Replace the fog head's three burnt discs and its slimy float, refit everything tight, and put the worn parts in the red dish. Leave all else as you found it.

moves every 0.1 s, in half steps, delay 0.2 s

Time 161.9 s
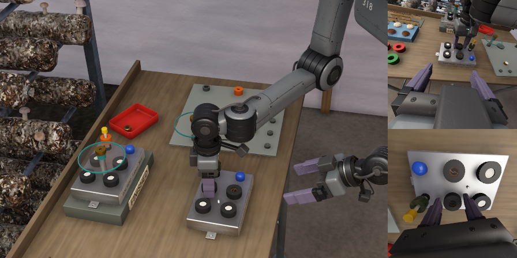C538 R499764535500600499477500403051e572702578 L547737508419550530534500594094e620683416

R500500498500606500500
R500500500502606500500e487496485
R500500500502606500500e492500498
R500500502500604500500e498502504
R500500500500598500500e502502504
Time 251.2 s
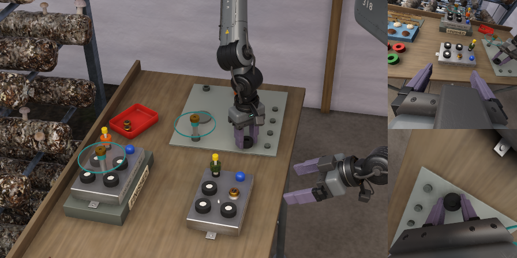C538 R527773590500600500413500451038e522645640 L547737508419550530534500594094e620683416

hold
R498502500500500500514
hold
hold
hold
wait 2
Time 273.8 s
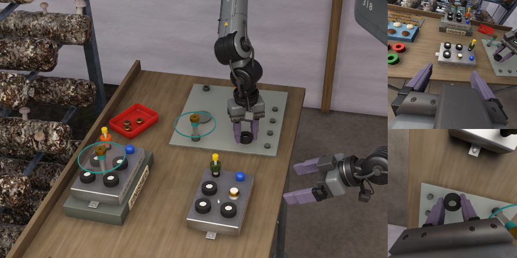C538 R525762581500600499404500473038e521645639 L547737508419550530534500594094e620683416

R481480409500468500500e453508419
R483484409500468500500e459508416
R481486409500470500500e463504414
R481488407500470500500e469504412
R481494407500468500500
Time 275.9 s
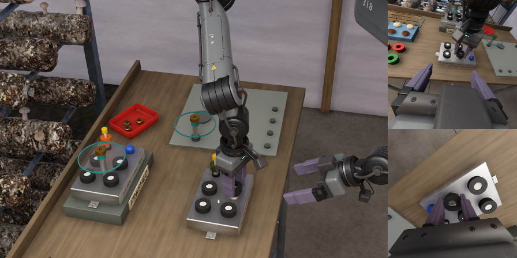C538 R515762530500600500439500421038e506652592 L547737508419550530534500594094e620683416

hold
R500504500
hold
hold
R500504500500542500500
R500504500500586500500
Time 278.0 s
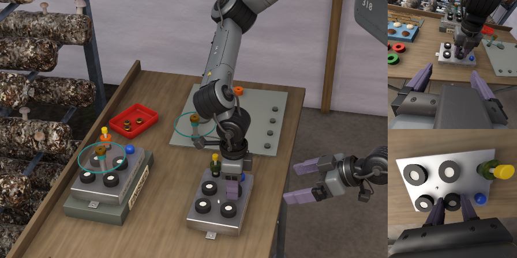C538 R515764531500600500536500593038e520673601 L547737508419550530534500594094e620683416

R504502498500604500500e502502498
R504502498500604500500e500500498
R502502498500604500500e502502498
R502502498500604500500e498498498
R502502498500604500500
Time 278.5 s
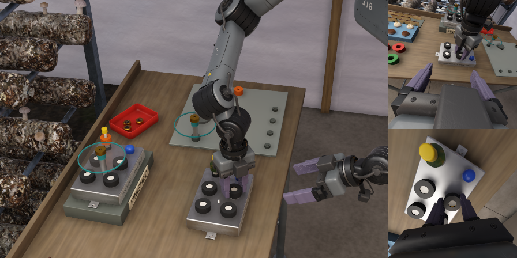C538 R515764531500600500598500522038e521675601 L547737508419550530534500594094e620683416

R502502498500604500500e500500498
R502502498500604500500
R500502498500604500500e498498498
R500502498500604500500
R500502498500604500500e510512499
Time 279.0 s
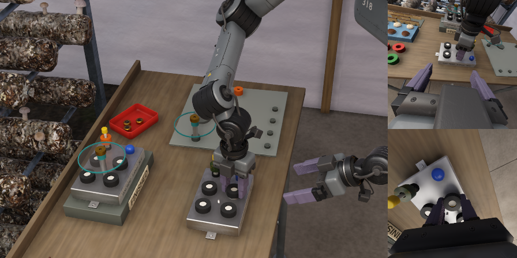C538 R515764531500600500573500432038e522675601 L547737508419550530534500594094e620683416

R500502498500606500500
R500502498500606500500
R500502498500596500513
R500502500500560500500
R500500500500522500500
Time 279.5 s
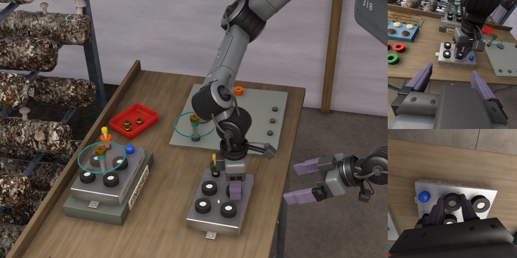C538 R515764531500600500486500401038e526680601 L547737508419550530534500594094e620683416

hold
hold
hold
hold
hold
hold
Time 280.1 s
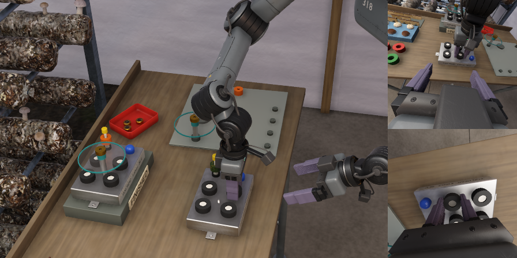C538 R515764531500600500476500403040e527680602 L547737508419550530534500594094e620683416

hold
R498500500500492500500
R500500500500454500500
R500500500500414500500
R498500500500396500500e474476498
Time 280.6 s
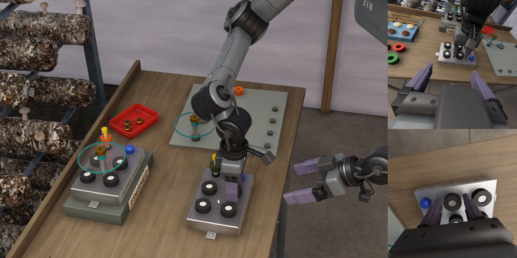C538 R515764531500600500483500401051e526680602 L547737508419550530534500594094e620683416

R498500500500392500500
R500500500500390500500
R502500500500390500500
R500500500500392500500
R498500500500392500500e478472493
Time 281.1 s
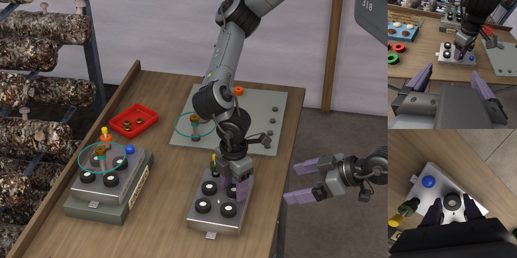C538 R515764531500600500573500432051e520674601 L547737508419550530534500594094e620683416

R500500500500392500500
R500498498500392500500
R500500500500392500500
R500500500500392500500
R500500500500390500500e479472487
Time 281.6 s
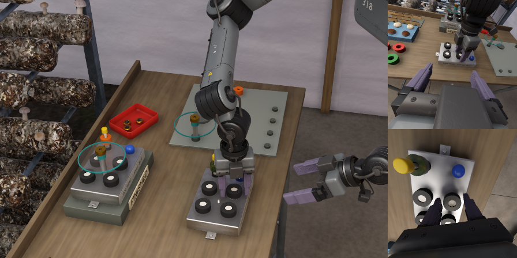C538 R515764530500600500596500528051e515667599 L547737508419550530534500594094e620683416

R500500498500390500500
R500498498500392500500
R500500502500392500500
R500500502500392500500
R500500500500392500500e481468481
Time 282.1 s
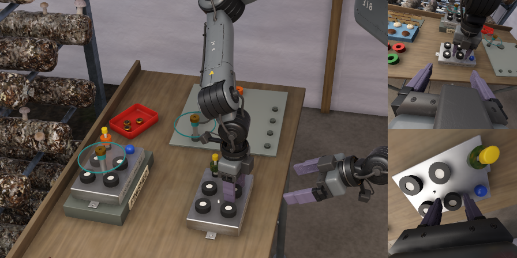C538 R515764530500600500525500597051e510660595 L547737508419550530534500594094e620683416

R500500498500392500500
R500500498500392500500
R502500500500390500500
R500498500500400500500
R500498500500438500500
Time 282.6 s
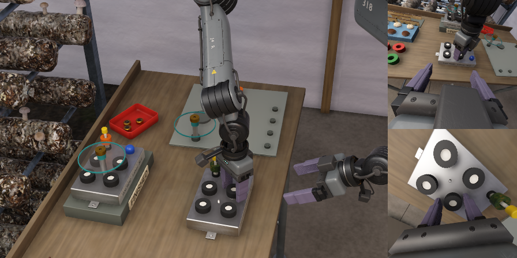C538 R515765530499600500430500571051e505652590 L547737508419550530534500594094e620683416

R500500502500478500500
hold
R500500500500500500460
R500500498500502500460
R500500498500502500460
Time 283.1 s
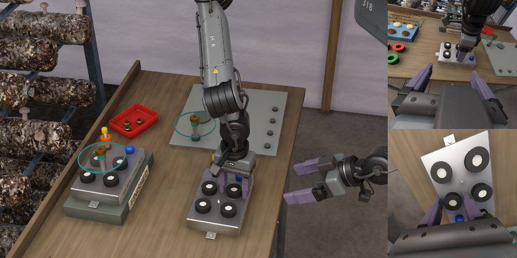C538 R515764531500600500408500539051e504649589 L547737508419550530534500594094e620683416

R500500500
R500500500500500500460
R502500500500500498490
R502500500500500498490
R502500500500500500490
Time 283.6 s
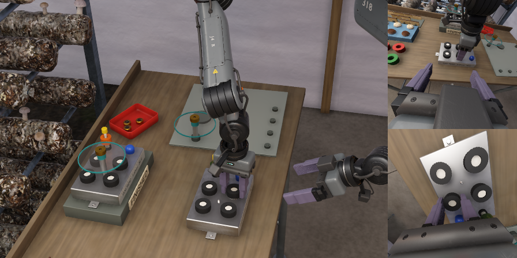C538 R515764531500600500408500540038e504650589 L547737508419550530534500594094e620683416

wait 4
R502500500500544500500
R502500500500590500500e511524515
R502500500500608500500
R502500500500610500500
R502500500500610500500
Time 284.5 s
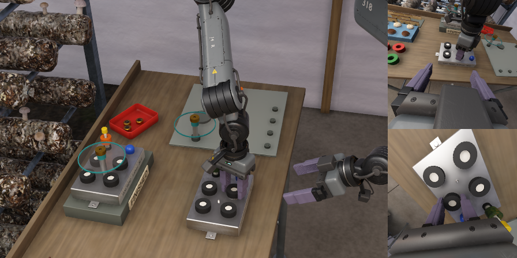C538 R515764531499600500433500574038e506654592 L547737508419550530534500594094e620683416

R502500500500608500500e515526515
R502500500500608500500
R502500498500610500500
R502500498500610500500
R502500498500608500500
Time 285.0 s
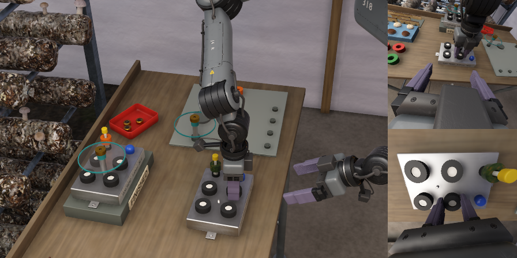C538 R515764531500600500529500596038e511662596 L547737508419550530534500594094e620683416

R502500498500608500500e515522511
R502500498500610500500
R502500498500610500500
R502498498500608500500
R502498498500608500500
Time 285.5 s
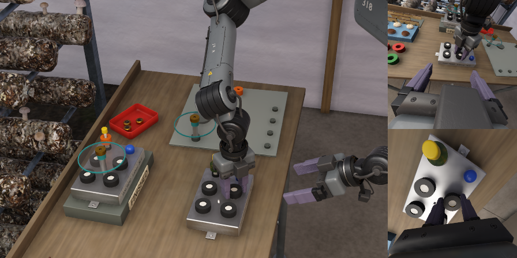C538 R515765531500600501597500525038e516669599 L547737508419550530534500594094e620683416

R502498498500610500500
R502498498500610500500e518518505
R500498498500610500500
R500498498500608500500
R500498498500608500500
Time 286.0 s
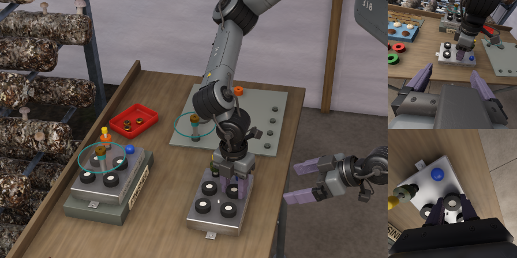C538 R515765531501600500572500430038e521675601 L547737508419550530534500594094e620683416

R500498498500608500500
R500498498500602500512
R500498500500564500500e508508500
hold
hold
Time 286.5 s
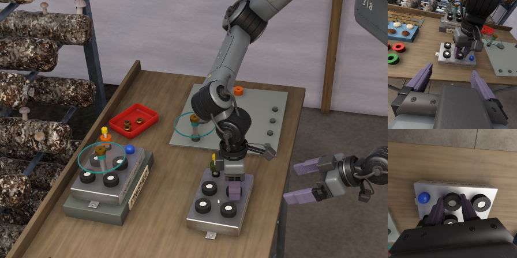C538 R515765531500600499484500401038e527680602 L547737508419550530534500594094e620683416

hold
hold
R500500500500492500500
R500500500500454500500
R500500500500414500500
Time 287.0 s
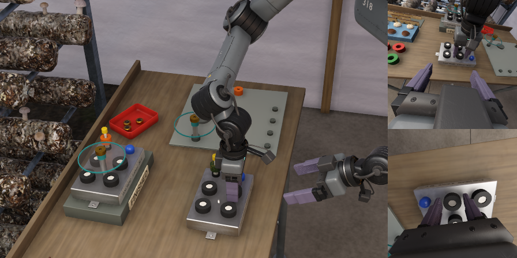C538 R515764531500600500481500402050e526680602 L547737508419550530534500594094e620683416

R498500500500396500500
R500500500500392500500
R500500500500390500500
R500500500500392500500e476474493
R500500500500392500500
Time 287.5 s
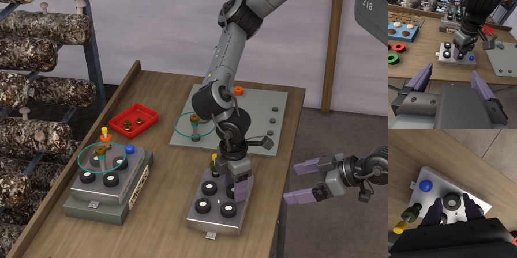C538 R515764530501600500561500421050e521675601 L547737508419550530534500594094e620683416

R500498500500392500500
R500500500500392500500
R500500500500392500500
R500500500500390500500e477472491
R500500500500390500500
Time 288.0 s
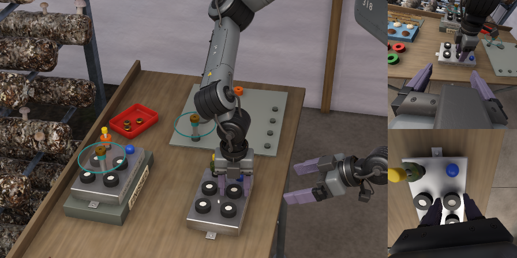C538 R515765531500600500599500511050e516668599 L547737508419550530534500594094e620683416

R500498500500392500500
R502498500500392500500
R500500498500390500500
R500500500500392500500e481470485
R500500500500392500500
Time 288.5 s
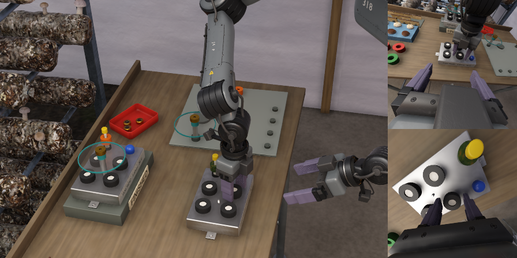C538 R515764531500600500541500591050e510661596 L547737508419550530534500594094e620683416

R500500500500392500500
R500500500500390500500
R500500500500390498500
R500500500500392498500e485466477
R500500500500400500500
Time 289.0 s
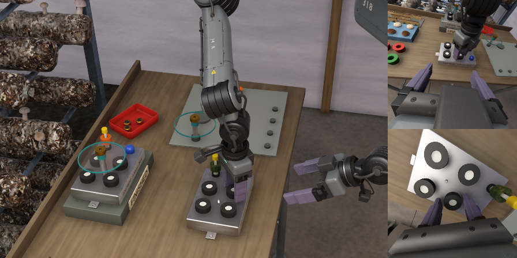C538 R515765531499600500442500582050e506653591 L547737508419550530534500594094e620683416

R500498498500438500500
R500500500500478500500
hold
R500500500500500500460
R500500500500502500460
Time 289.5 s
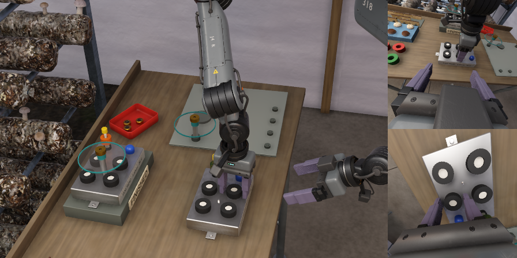C538 R515764530500600500406500535050e504649588 L547737508419550530534500594094e620683416

R500500500500502500460
hold
hold
R500500500500500500460
hold
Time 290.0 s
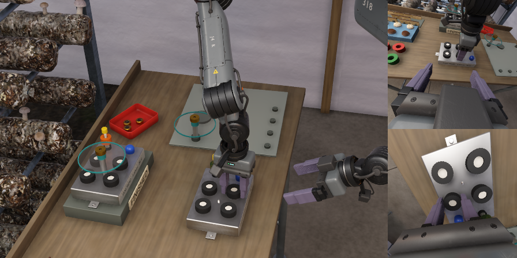C538 R515764531500600500407500536038e504649588 L547737508419550530534500594094e620683416

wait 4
R502500500500546500500
R502500500498590500500
R502500500498608500500
R502500500500610500500
R502500500500610500500e513526517
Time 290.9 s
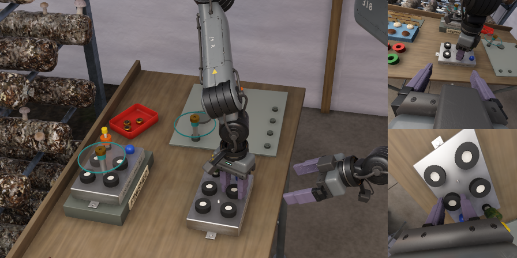C538 R515765531499600500430500572038e506654592 L547737508419550530534500594094e620683416

R502500500500610500500
R502498500500610500500
R502498498500610500500
R502498498500610500500
R502498498500610500500
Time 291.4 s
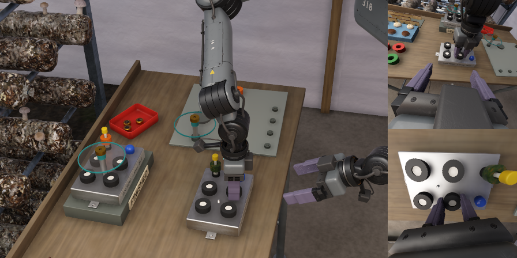C538 R515765531499600500526500597038e511661596 L547737508419550530534500594094e620683416

R502498498500610500500e517522509
R502498498500608500500
R502498498500610500500
R502498498500610500500
R502498498500610500500
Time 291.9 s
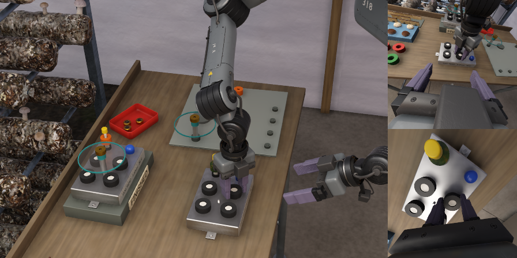C538 R515765531500600501596500528038e516668599 L547737508419550530534500594094e620683416

R502498498498610500500e516520507
R502498498498610500500
R502498498500610500500
R502498498500608500500
R500498498500608500500
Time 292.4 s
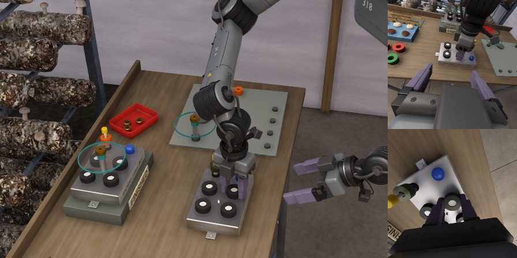C538 R515765531500600501573500431038e521675601 L547737508419550530534500594094e620683416

R500498498500610500500
R500498498500602500513
R500498500500564500500
hold
hold
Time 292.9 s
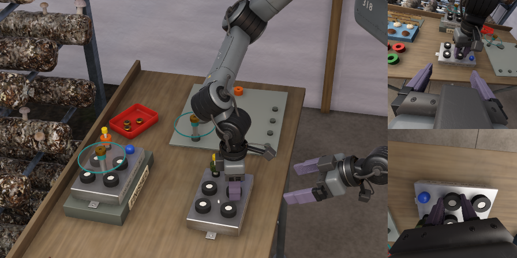C538 R515765531501600500485500401038e527680601 L547737508419550530534500594094e620683416

hold
R500498500
R500500500500492500500
R500500500500454500500e486486501
R500500500500414500500
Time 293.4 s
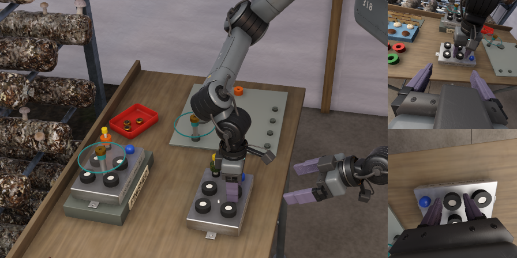C538 R515764531501600500482500402051e527680601 L547737508419550530534500594094e620683416

R498498500500396500500
R500500500500394500500
R500500500500392500500
R500500500500392500500e476474497
R500500500500392500500
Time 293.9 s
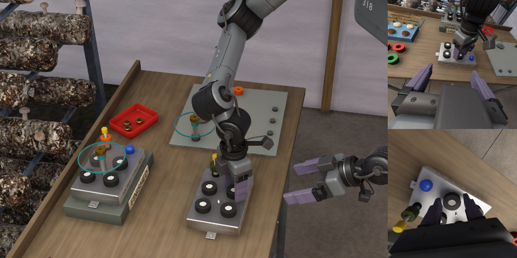C538 R515764530500600500562500421051e521675601 L547737508419550530534500594094e620683416

R500500500500392500500
R500500500500392500500
R500500500500392500500
R500498500500392500500e477472491
R500498500500392500500
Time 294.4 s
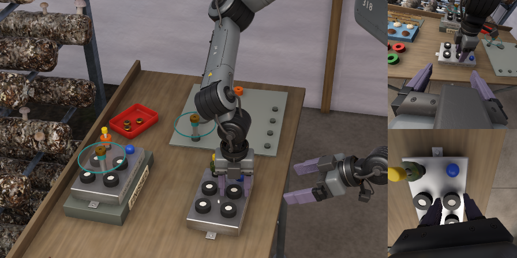C538 R515765531500600500599500512051e516668599 L547737508419550530534500594094e620683416

R500500500500392500500
R500500500500392500500
R500500498500392500500
R500500500500392500500e481468483
R500500500500392500500
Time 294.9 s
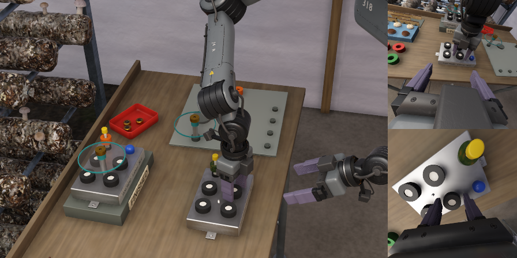C538 R515764531499600500540500591051e510661596 L547737508419550530534500594094e620683416

R498498500500392500500
R502500500500392500500
R502500500500392500500
R500500500500392500500
R498498500500400500500
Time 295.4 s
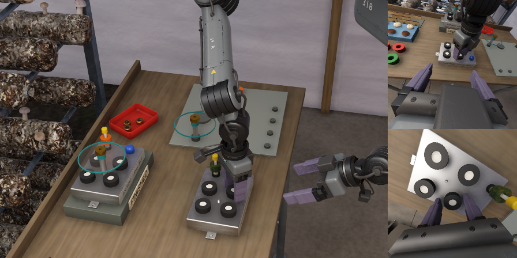C538 R515765531499600500442500582051e506653592 L547737508419550530534500594094e620683416

R500500500500438500500
R500500500500478500500
hold
R500500500500500500460
R500500500500502500460
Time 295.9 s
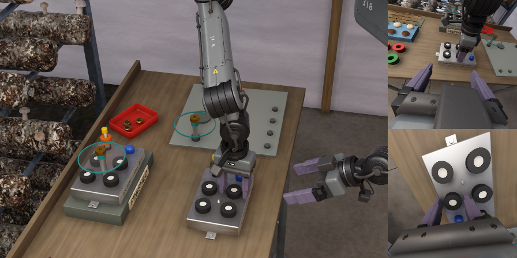C538 R515764531500600500407500536051e504650589 L547737508419550530534500594094e620683416

R500500500500502500460
hold
R502500498500500498460
hold
hold
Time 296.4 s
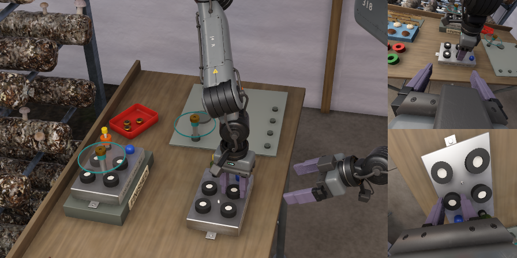C538 R515764531499600500407500536038e504650589 L547737508419550530534500594094e620683416

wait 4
R502500498500542500500e502506506
R502500498500586500500
R502500498500602500500
R502500498500602500500
R502500498500602500500
